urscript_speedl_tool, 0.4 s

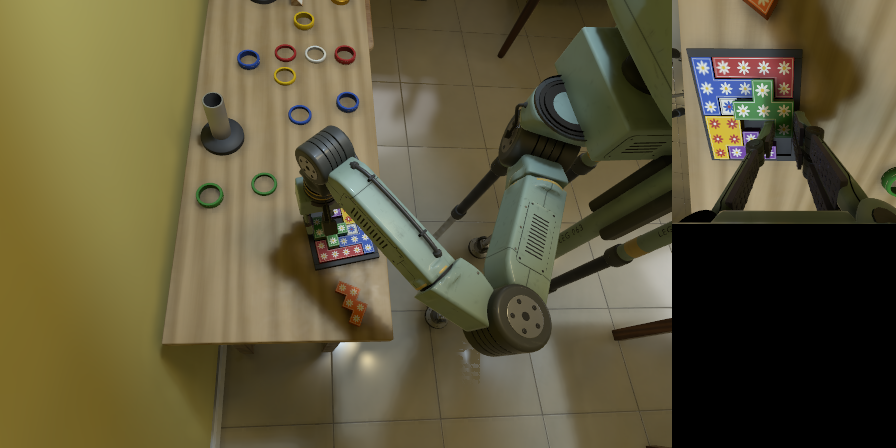R 32 759 336, 0 100 0, -97 0 -23, 22. Base. Camera 809, 9 91 40, 100 -9 0

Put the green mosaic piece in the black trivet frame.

speedl(in_tool([0.000, 0.000, 0.024, 0.00, 0.00, 0.00]), a=5)
rq_move(228)
set_base([0.000, 0.000, 0.000])
